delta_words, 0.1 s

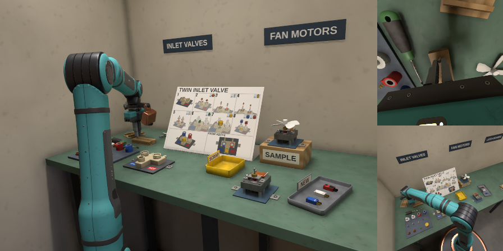R -280 368 1374, 0 100 0, 58 0 81, 8. Camera 411, -2 24 97, 100 7 0

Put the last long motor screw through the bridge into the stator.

R right 1 up 17 close 8
